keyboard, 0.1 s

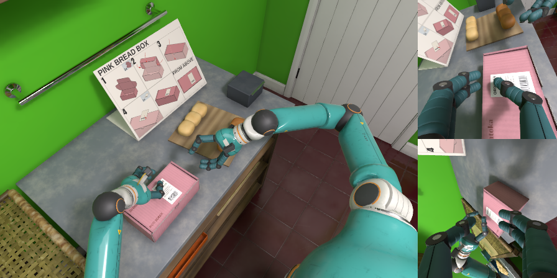R -30 766 516, -80 60 -10, 60 74 -30, 40, tips 0 -29 145, 12 28 147, -12 27 146. L -166 804 459, 29 66 69, 74 30 -60, 22, tips 0 20 145, 12 -20 146, -12 -19 146. Base. Camera 916, 0 79 61, 100 0 0

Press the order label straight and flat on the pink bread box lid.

R> d8 r6 w17 q2 L> d12 s6 k1 e1 l1 x11 thumb 0 -4 -2 index 0 2 -1 middle 0 2 -1
